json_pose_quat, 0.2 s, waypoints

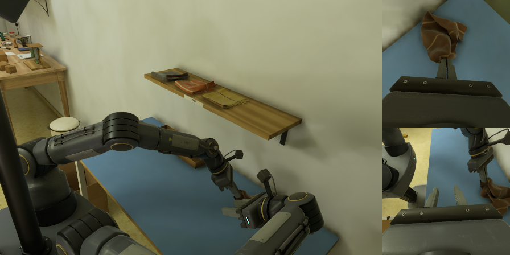R 421 -322 217, 0 82 -57, 100 0 0, 38. L 607 -204 82, 39 -44 -81, -74 -67 0, 3. Base. Camera -75 -664 784, 60 64 -48, 75 -66 6
{"right": {"position": [0.421, -0.322, 0.217], "rotation": [0.327, -0.627, -0.627, -0.327], "gripper": 0.038}, "left": {"position": [0.607, -0.204, 0.082], "rotation": [0.126, 0.869, -0.387, 0.282], "gripper": 0.003}, "base": [0.000, 0.000, 0.000]}

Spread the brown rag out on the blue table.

{"right": {"position": [0.420, -0.322, 0.217]}, "left": {"position": [0.575, -0.185, 0.113], "rotation": [0.137, 0.853, -0.425, 0.271], "gripper": 0.000}}
